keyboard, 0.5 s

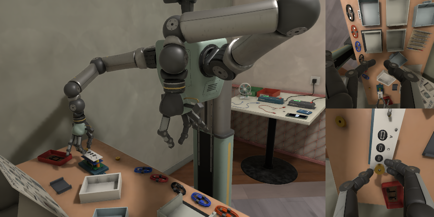R -437 550 1112, 1 100 1, -52 1 -85, 31, tips 0 -24 145, 23 19 146, 0 24 147, -23 89 140. L 23 300 625, -1 100 -1, -79 -1 -61, 18, tips 0 18 145, 23 -103 129, 0 -17 147, -23 -103 129. Base. Camera 645, -2 30 95, 100 5 0

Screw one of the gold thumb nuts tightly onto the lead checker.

R> a1 s6 q52 l1 index 0 1 0 ring 0 9 -7
